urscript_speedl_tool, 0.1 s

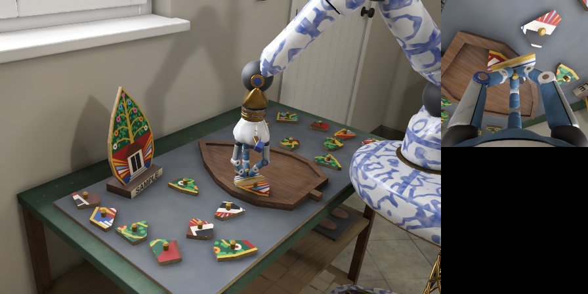R 102 554 966, -1 100 0, -92 -1 38, 7, tips 0 -11 146, 11 6 146, -10 6 146. Base. Camera 653, 3 45 89, 100 -6 0

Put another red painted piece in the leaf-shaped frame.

speedl(in_tool([-0.171, -0.207, 0.001, -0.03, 0.00, -0.60]), a=5)
rq_move(255)
set_thumb([0.000, 0.000, 0.000])
set_index([0.000, 0.000, 0.000])
set_middle([0.000, 0.000, 0.000])
set_base([0.000, 0.000, 0.00])
